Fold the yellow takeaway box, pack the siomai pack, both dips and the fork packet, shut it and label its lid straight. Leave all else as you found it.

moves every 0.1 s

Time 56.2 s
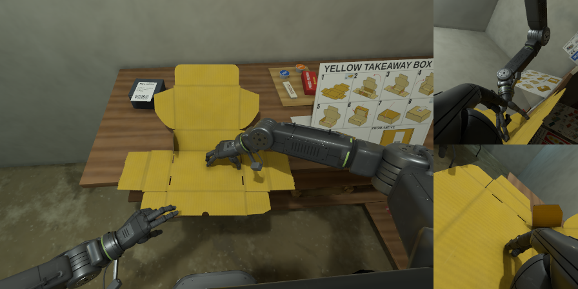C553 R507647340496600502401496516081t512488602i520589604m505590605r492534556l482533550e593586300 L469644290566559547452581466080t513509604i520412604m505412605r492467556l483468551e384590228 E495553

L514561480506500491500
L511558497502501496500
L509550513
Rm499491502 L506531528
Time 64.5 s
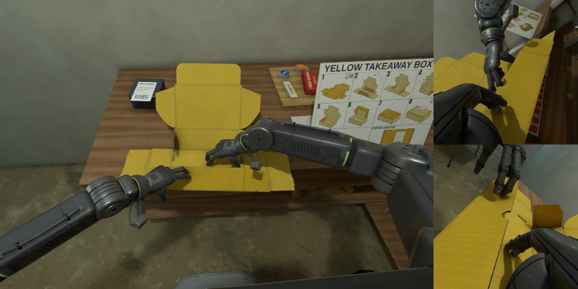C553 R507646340496600502402496517081t514488602i520589604m505589605r492534556l482533550e593585300 L471640317521596519430528434080t513509604i520412604m505412605r492467556l483468551e390598246 E495553

hold
Rt496507501 Lm498500500
Rt497506500
hold
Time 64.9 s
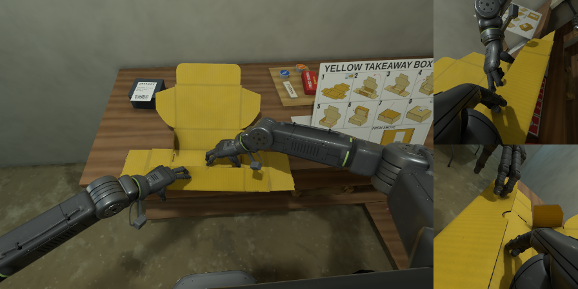C553 R507646340496600502402496517081t514487601i520589604m505590605r492534556l482533550e593585300 L471640317521596519430528434080t513509604i520412604m505412605r492467556l483468551e390598246 E495553

Rt497506501
Rt497507501
Rt497507502
Rt497508502
Rt497509502
hold
Rt497509502
Rt497509502m501487502
Lm498500501
Rt497510502
hold
hold
hold
hold
Lm499500500
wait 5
L498500483504498496500t500502500i500499500m498498500
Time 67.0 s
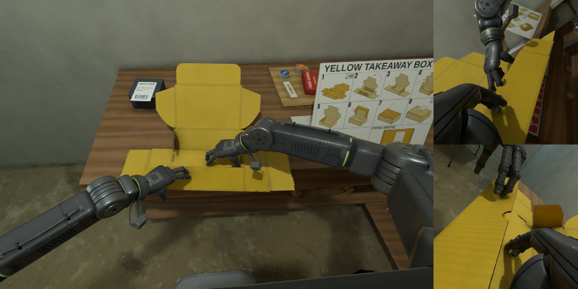C553 R507646340496600502402496517081t513488602i520589604m505590605r492534556l482533550e593585300 L471640317521596519430528434080t513509604i520412604m505412606r492467556l483468551e390598246 E495553

L496499464508495492500
Rm502487503 L491505451509491491500
Rt496510502 L485513451507488493500
L472520462504485496500m501500500
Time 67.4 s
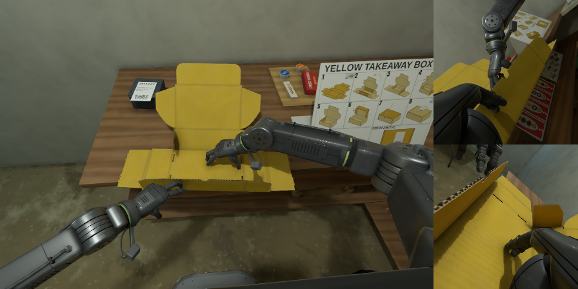C553 R507646340496600502402496517081t514488602i520589604m505590605r492534556l482533550e593585300 L469641304527591530440541431080t513510603i520411604m503410605r492467556l483468551e389596226 E495553

L459522475502484499500m502500500
L450524490500485500500
Rm502487502 L450524502500487501500
L464519518500494501500
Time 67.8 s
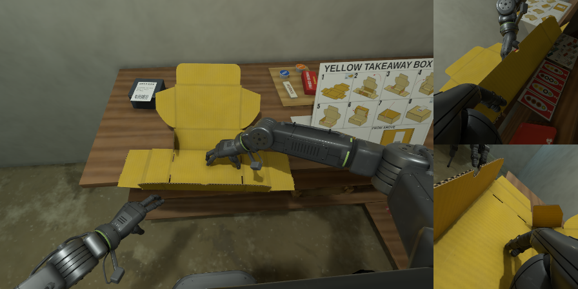C553 R507646340496600502402496517081t513488602i520589604m505590606r492534556l482533550e593585300 L453648298523590536453543423080t513511603i520411604m505410605r492467556l483468551e391593209 E495553

L480511532500502501500
L491504541499508501500
Rm502487501 L495499542498510501500
Rt496509502 L497496535496511503500
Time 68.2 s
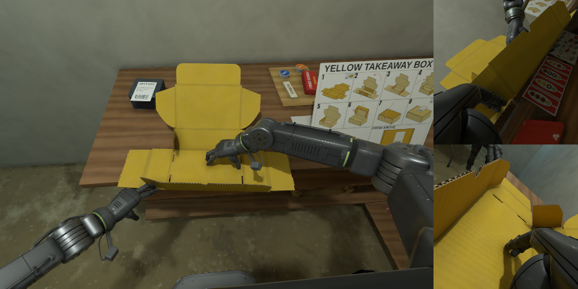C553 R507646340496600502402496517081t513488602i520589604m505590606r492534556l482533550e593585300 L448650308524591535450542425080t513511603i520411604m506411606r492467556l483468551e385590224 E495553

L499494526495512504500
L500493520494513506500
L501492517493513506500i500498499m499499499e490463552
L506490518492514508500
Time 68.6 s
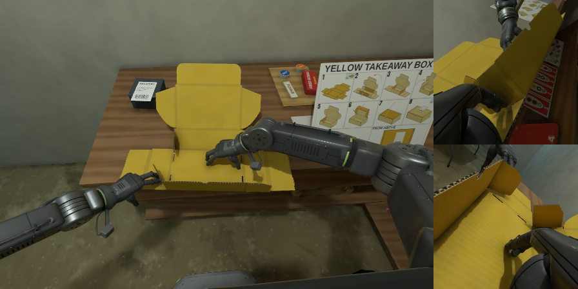C553 R507646340496600502402496518081t513487602i520589604m505589605r492534556l482533550e593585300 L448648318523594525435534432080t513511603i520414605m505411605r492467556l483468551e379579244 E495553

Rm501489502 L513488519491515510500i500495499
Rt496509501 L521487517490516512500
L529488512490516512500i500495498m501500500
L532492503492514510500
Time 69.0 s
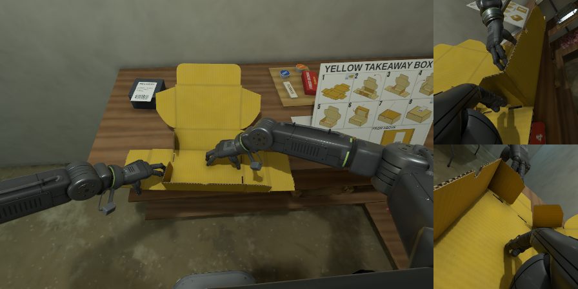C553 R507647340496600502402496517081t513487602i520589604m505589605r492534556l482533550e593585300 L452644323516598513422520441080t513511603i520412605m505410605r492467556l483468551e381570261 E495553

Rt496508501 L531498493495510507500i500495498
L525503484497507504500i501495498
Rm501488503 L518505479498505502500i501495498
L511504481499504501500
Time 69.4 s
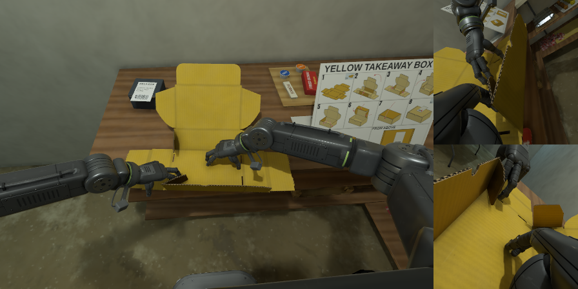C553 R507647340497600502402496517081t514488602i520589604m505590605r492534556l482533550e593585300 L462644319508600505414510450080t513511603i519411604m506410605r492467556l483468551e384572267 E495553

L506503488499502501500i502496498
Li502497499
hold
hold
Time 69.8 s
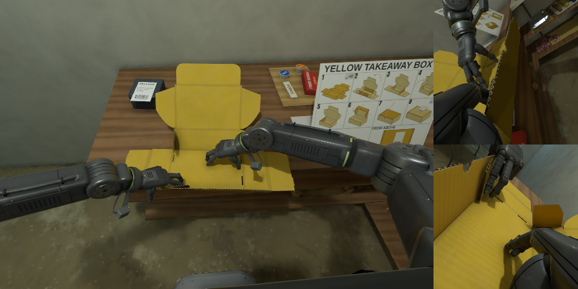C553 R507647340496600502402496517081t513488602i520589604m505590605r492534556l482533550e593585300 L464645316508600504413509452080t513511603i520408603m506410605r492467556l483468551e384573266 E495553

Rt496508502
Li501501500
L501500500
Rm501489502 L501499499i501502501
Li501502501
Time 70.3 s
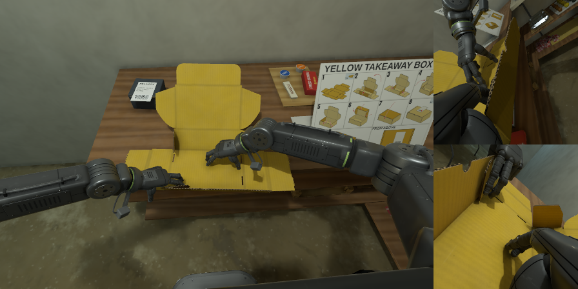C553 R507647340496600502402496517081t513487602i520589604m505589605r492534556l482533550e593585300 L464644315508600504413509452080t513511603i520408603m506410605r492467556l483468551e384573266 E495553

Rt496508501 Li501503501
L501500500i501503501
Rm501490502 Li501503501
Rt496507501 Li501503501
